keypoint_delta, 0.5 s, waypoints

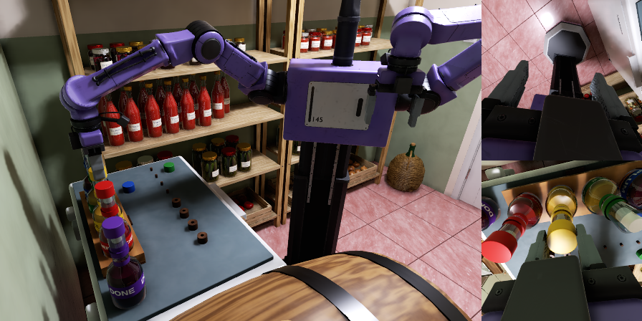R -387 425 744, -2 100 -1, -52 0 85, 42. L 373 283 750, 0 100 0, -98 0 18, 94. Base. Camera 1522, 0 47 88, 100 0 0

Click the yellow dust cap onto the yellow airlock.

R497499500493499520514500483 L496501497500500501500500501 B500500500
